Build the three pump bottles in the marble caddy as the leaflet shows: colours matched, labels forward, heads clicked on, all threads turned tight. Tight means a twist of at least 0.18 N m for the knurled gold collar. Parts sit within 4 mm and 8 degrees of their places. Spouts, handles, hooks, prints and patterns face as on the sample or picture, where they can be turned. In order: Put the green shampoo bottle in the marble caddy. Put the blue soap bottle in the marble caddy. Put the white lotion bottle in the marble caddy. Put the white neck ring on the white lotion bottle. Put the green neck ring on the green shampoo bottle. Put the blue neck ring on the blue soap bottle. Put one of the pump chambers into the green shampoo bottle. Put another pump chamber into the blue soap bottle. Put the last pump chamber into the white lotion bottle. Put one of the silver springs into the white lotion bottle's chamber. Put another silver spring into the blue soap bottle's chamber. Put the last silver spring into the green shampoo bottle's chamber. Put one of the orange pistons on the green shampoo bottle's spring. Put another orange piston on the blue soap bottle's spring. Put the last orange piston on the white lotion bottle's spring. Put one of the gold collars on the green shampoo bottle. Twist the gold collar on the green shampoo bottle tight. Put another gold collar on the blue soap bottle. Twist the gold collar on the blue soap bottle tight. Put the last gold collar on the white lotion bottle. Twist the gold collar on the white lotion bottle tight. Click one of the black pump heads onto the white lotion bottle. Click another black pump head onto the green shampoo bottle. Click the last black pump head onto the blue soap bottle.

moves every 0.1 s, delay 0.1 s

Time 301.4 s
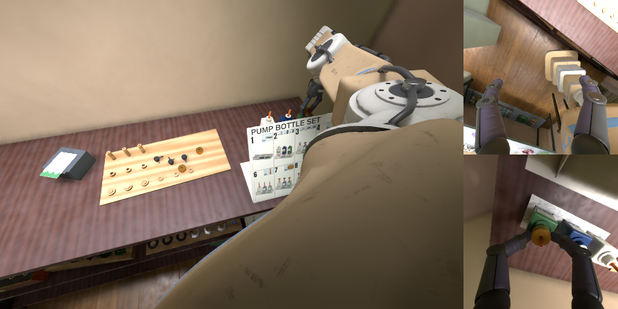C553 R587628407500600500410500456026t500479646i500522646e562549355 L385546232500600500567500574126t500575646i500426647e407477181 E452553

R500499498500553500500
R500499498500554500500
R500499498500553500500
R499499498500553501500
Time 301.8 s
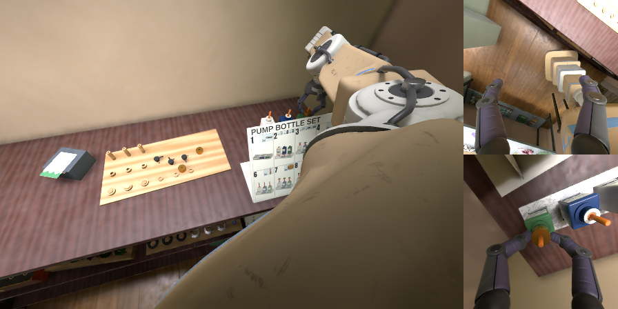C553 R587628407501600500406501534026t500479646i500521646e561550355 L385546232500600500567500574126t500575646i500426647e407477181 E452553

R499499498501553501500
R500499498501554500500
R500499498500553500500
R500498498500554500500
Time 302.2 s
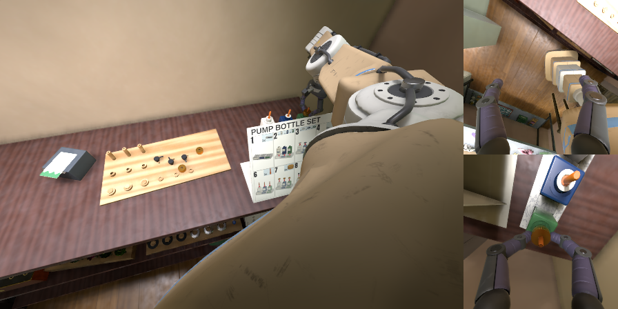C553 R587628407500600500459500591026t500479646i500521646e561550355 L385546232500600500567500574126t500575646i500426647e407477181 E452553

R500499498500553500500
R500499498500554500500
R500498498501555500500
R500499498501553500500
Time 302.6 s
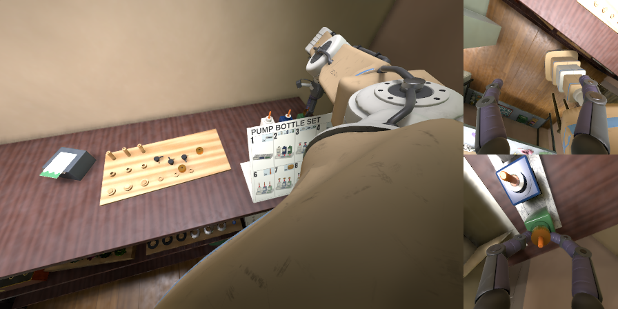C553 R587629407500600499537501593026t500479646i500522646e562550355 L385546232500600500567500574126t500575646i500426647e407477181 E452553

R499499498500541500500
R500499498500520500500
hold
hold
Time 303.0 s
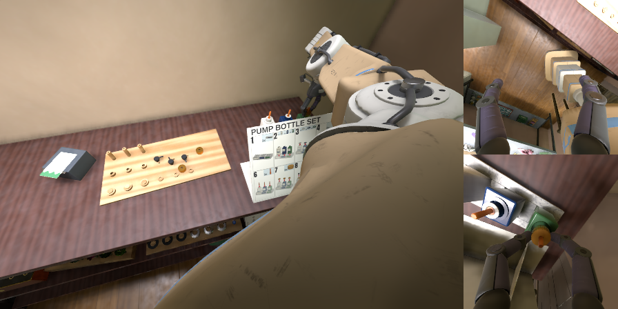C553 R587629407500600500582500558026t500479646i500522646e562550355 L385546232500600500567500574126t500575646i500426647e407477181 E452553

hold
R499499498500498500500t500508498i500488497
R499498498500494500500t500501500i500499500e502496501
R499498498500477500500t500498500i500502500
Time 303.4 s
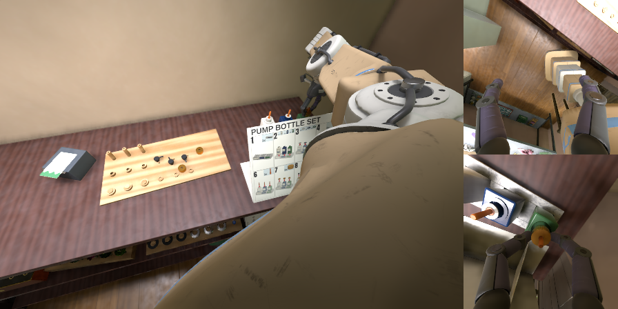C553 R587629407500600500581500559027t500478646i500522646e562550355 L385545232500600500567500574126t500575646i500426647e407477181 E452553

R500499498500459500500t500496500i500504500e506492500
R500499498500448500500t500493500i500506500
R501498497500446500500e504495500
R500497497500446501500i500503500
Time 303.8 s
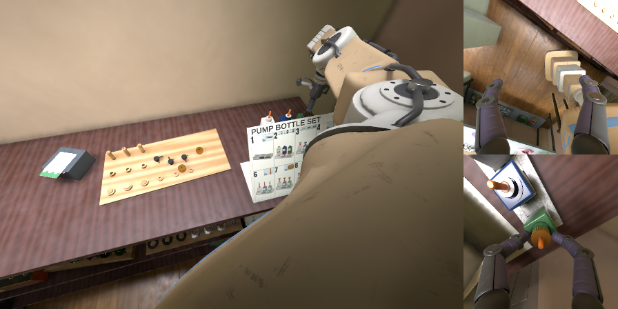C553 R587629407500600499533500594037t500473646i500527647e564546355 L385545231500600500567500574126t500575646i500426647e407477181 E452553

R499497497500446501500
R500498497500446500500e503495501
R500498497501446500500e500500500
R500498498501446500500e497503501
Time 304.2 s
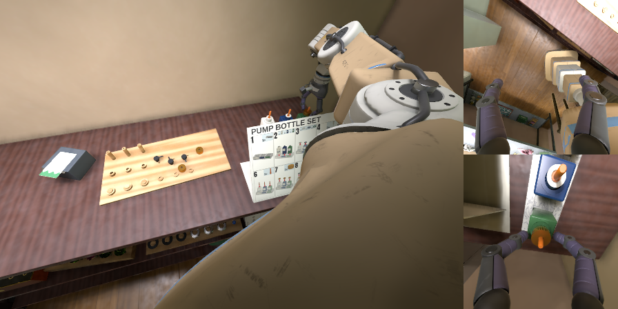C553 R587628407500600499455501589041t500470646i500529647e566544355 L385545231500600500567500574126t500575646i500426647e407477181 E452553

R500498497500446500500
R499498497500447500500e499500501
R499497497500446500500
R500497498500447500500e497502501
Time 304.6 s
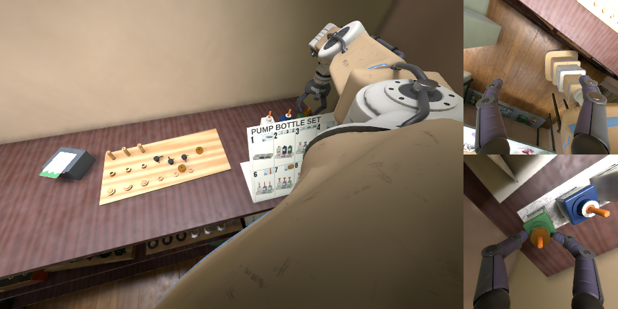C553 R587628407500600500404500530041t500470646i500529647e566544354 L385545231500600500567500574126t500575646i500426647e407477181 E452553

R500498498500446500500e495504502
R500498497500446500500e497503500
R500498497500447500500e499500500
R500498498500446500500e499500500
